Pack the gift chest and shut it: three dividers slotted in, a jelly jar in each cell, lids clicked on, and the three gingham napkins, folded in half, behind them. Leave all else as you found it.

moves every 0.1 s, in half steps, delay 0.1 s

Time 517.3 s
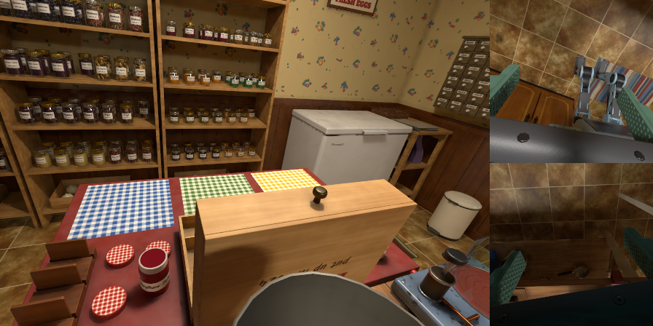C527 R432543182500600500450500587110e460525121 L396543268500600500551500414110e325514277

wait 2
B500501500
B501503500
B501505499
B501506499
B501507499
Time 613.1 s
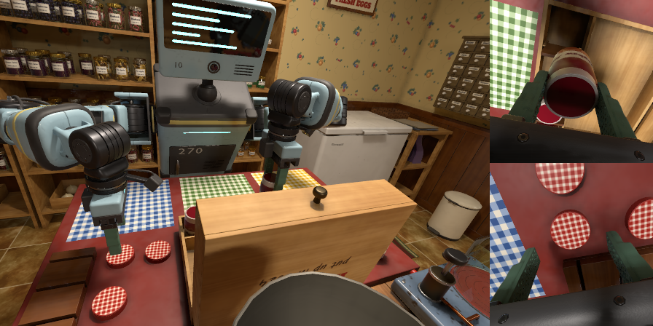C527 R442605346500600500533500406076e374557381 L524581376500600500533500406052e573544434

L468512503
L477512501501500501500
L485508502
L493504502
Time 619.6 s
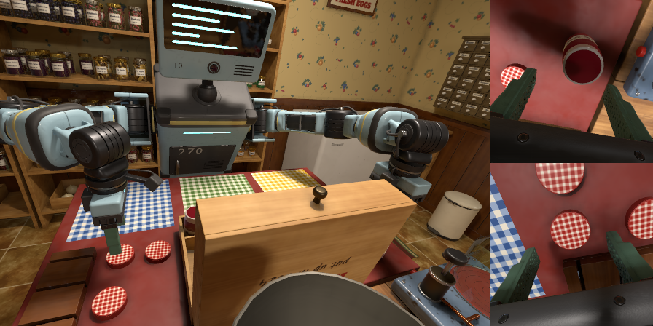C527 R442605346500600500533500406076e374557381 L598592368499600500533501406076e586555442

hold
hold
L499500499
hold
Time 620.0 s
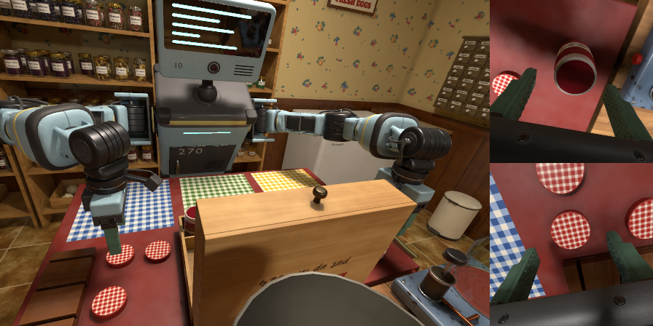C527 R442605346500600500533500406076e374557381 L599595367500600500533500406076e586556442

hold
L503520497
L505540494
L504548496
Re500500500 L501542499e509512505
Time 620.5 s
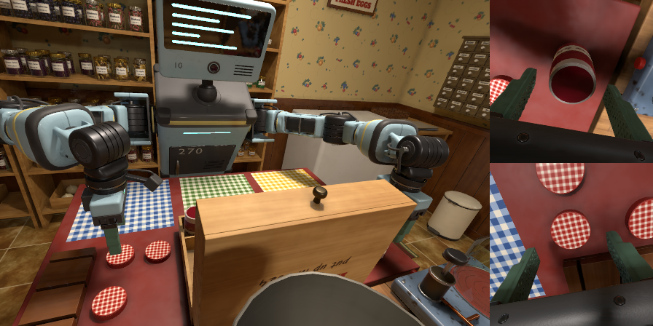C527 R442605346500600500533500406076e374557381 L600602366500600500533500406076e587560441

L500526500
L500508500
hold
hold
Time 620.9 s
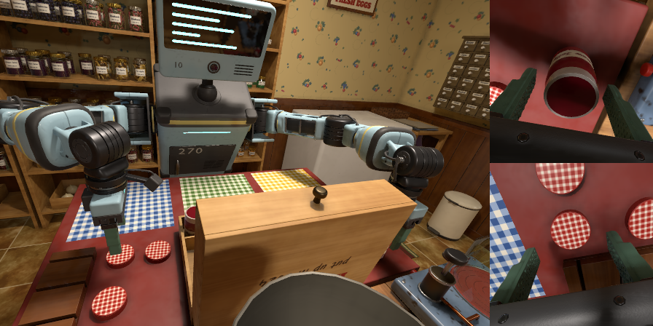C527 R442605346500600500533500406076e374557381 L600605366500600500533500406076e588560442

L500500500500502500460
L500500500500502500460
L500500500500500500460
L500500500500500500460
L500500500500500500490
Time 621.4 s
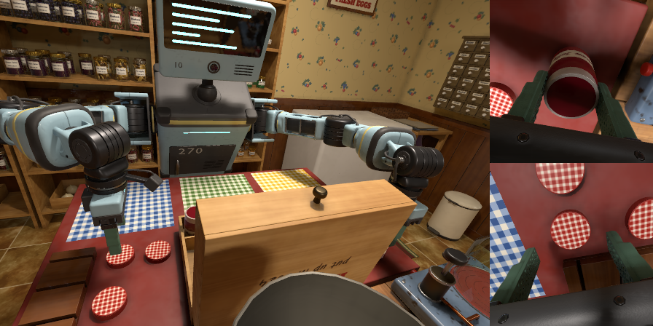C527 R442605346500600500533500406076e374557381 L600605366500600500533500405052e588560442

L500500500500500500490
L500500500500500500490
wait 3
L500486500
L500472500
L500464500
L500466500
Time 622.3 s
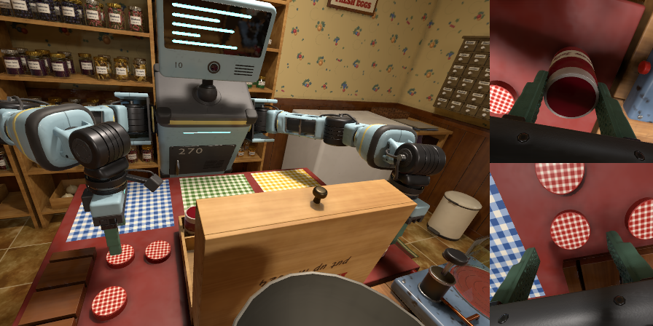C527 R442605346500600500533500406076e374557381 L600603366500600500533500405051e587559442

L500480500
hold
hold
L493496502
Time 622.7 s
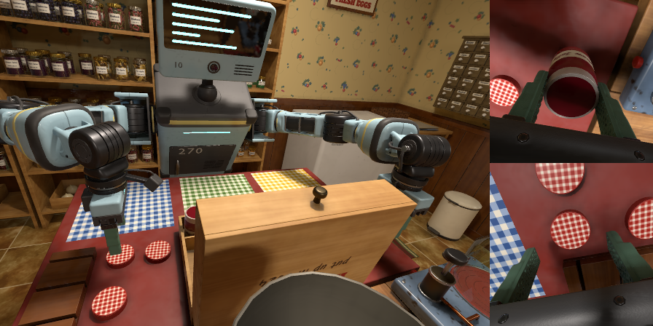C527 R442605346500600500533500406076e374557381 L600599366500600500533500405051e586557441

L483494503
L473492508
L465492511
L459492511
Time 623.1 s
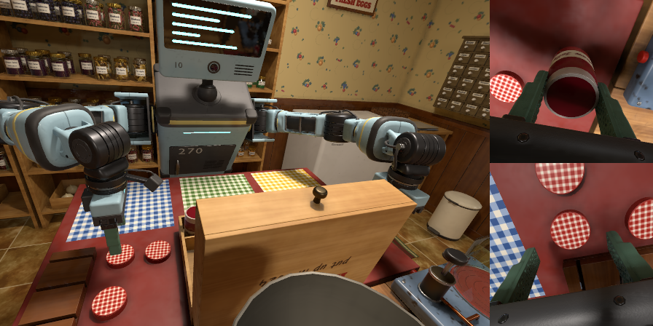C527 R442605346500600500533500406076e374557381 L597598367500600500533500405051e587557443

L454490512
L451490512
L451490512
L452488513
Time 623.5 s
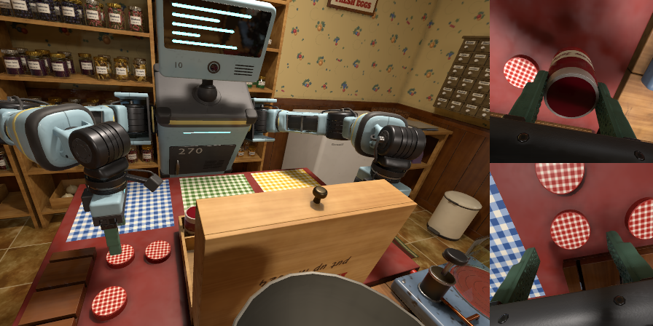C527 R442605346500600500533500406076e374557381 L587596370500600500533500405051e590556446

L455486513
L455482513
L455478513
L457476512
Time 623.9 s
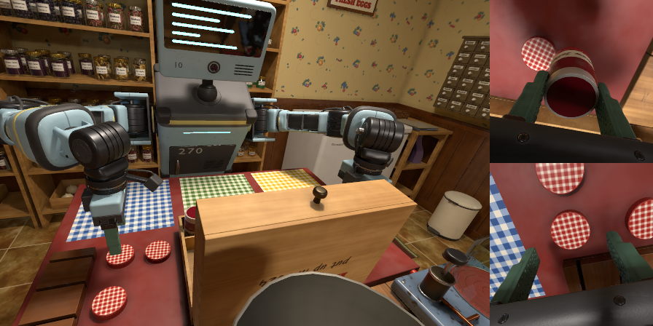C527 R442605346500600500533500406076e374557381 L576593373500600500533500405051e590554447

L457474512
L458472513
L458472513
L458474513e490478496
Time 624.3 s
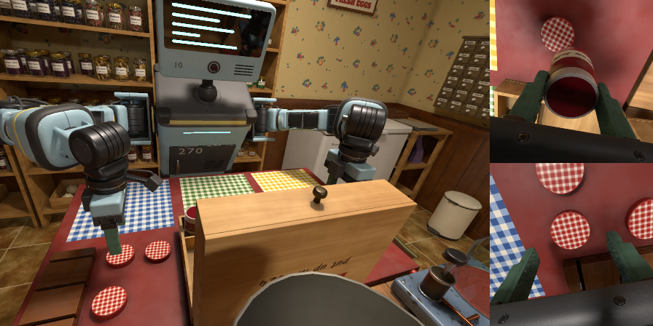C527 R442605346500600500533500406076e374557381 L566588375500600500533500405051e589551447

L457476512
L457480512
L455484510
L454490512
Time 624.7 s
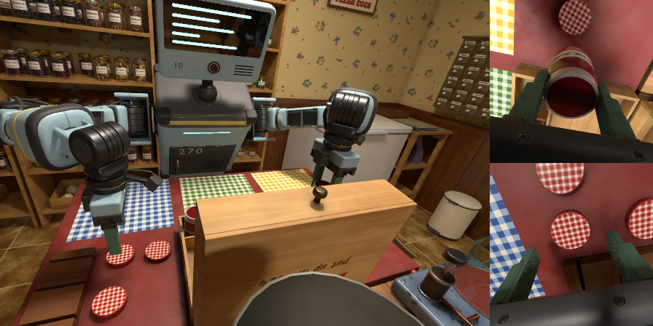C527 R442605346500600500533500406076e374557381 L557583378500600500533500406051e587548446

L452494510
L452496510
L451498512
L451498512
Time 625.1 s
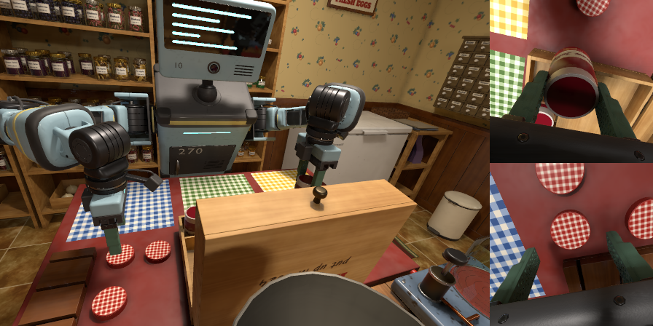C527 R442605346500600500533500406076e374557381 L546582380500600500533500406051e585547444

L452500510
L458504507
L465508506
L475508504
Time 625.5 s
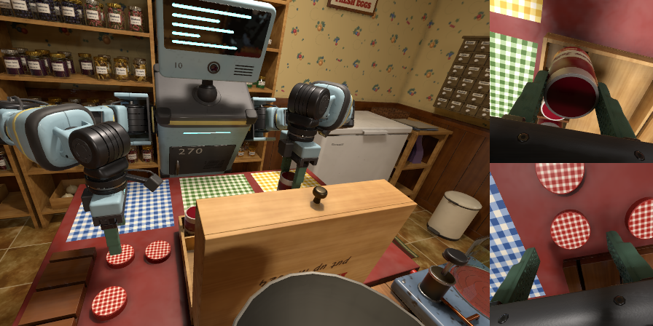C527 R442605346500600500533500406076e374557381 L537583382500600500533500406051e583546442

L485506502
L492504500
hold
hold
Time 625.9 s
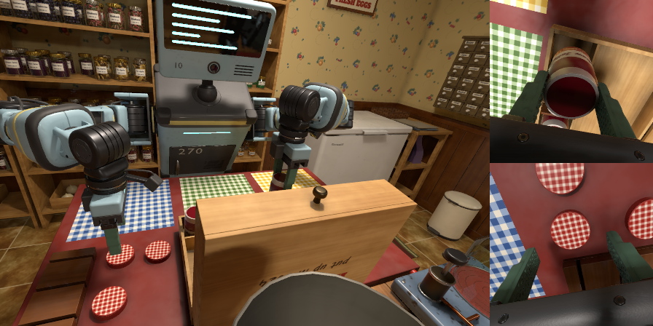C527 R442605346500600500533500406076e374557381 L533585383500600500533500405051e582547441

hold
L501504501
L504514501e503500503
L503524500503500500500
L500532500
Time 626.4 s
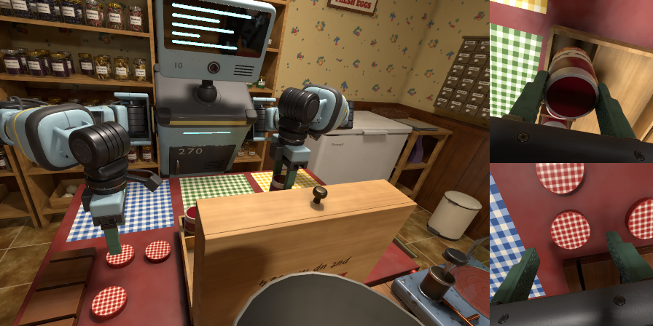C527 R442605346500600500533500406076e374557381 L533586383500600500533500406051e582547441

L500542500
L501544501
L500542500
L500536500
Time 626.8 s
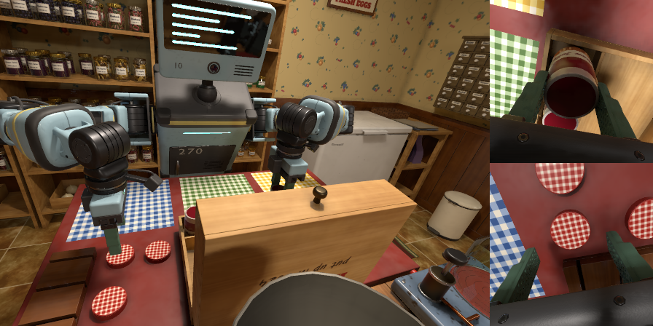C527 R442605346500600500533500406076e374557381 L534596383500600501533501405051e584552441

L499526501
L499516501
L500508500
hold
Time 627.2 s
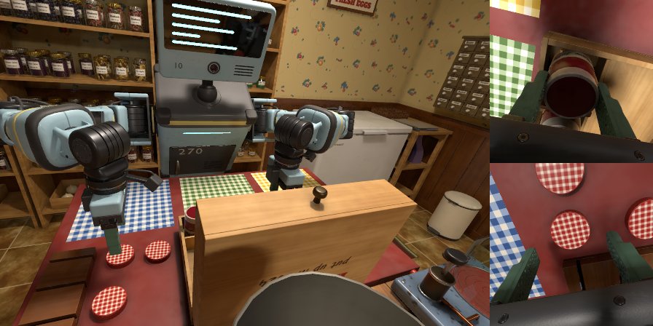C527 R442605346500600500533500406076e374557381 L533602383500600501532501405051e585554440

hold
hold
L500500500
L500502500
L500504500
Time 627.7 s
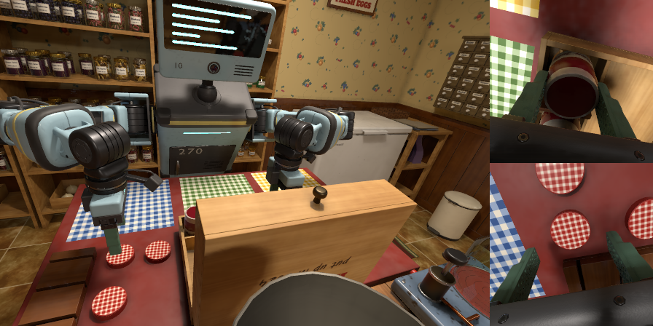C527 R442605346500600500533500406076e374557381 L533602383500600501533501405051e585555440

L500506500
L500506500
L500504500
L500504500
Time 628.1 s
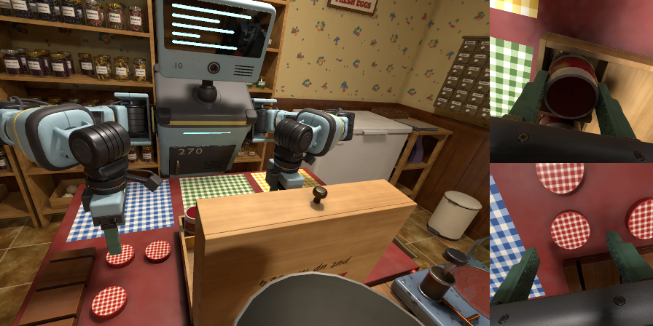C527 R442605346500600500533500406076e374557381 L533604383500600501533501405051e585556440

L500508500
L500498500
hold
hold
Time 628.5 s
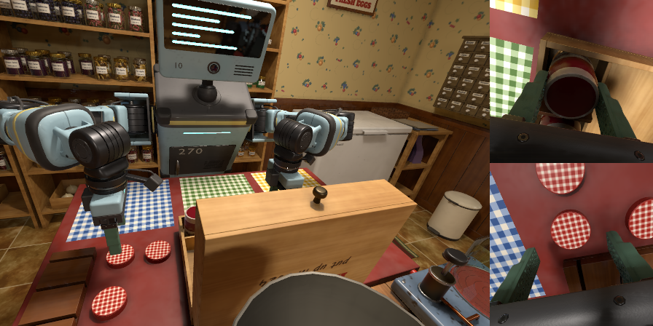C527 R442605346500600500533500406076e374557381 L533604383500600501533501405051e585556440

hold
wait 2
L500500500500498500525
hold
hold
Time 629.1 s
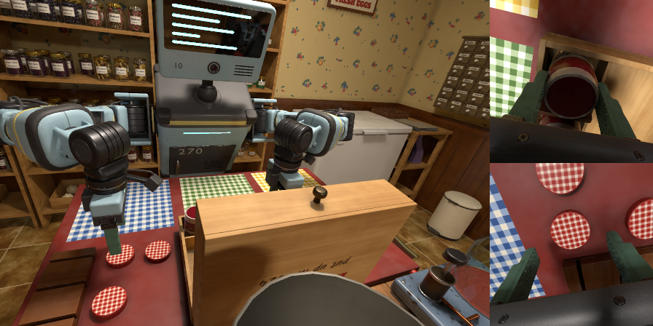C527 R442605346500600500533500406076e374557381 L533604383500600501533501406053e585556440

hold
hold
hold
L500496500
L500484500
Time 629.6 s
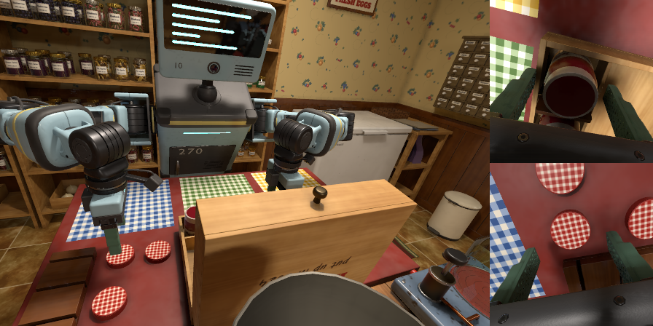C527 R442605346500600500533500406076e374557381 L533604383500600501533501406076e585556440

L501468501
L504452501
L517448502
L545464501
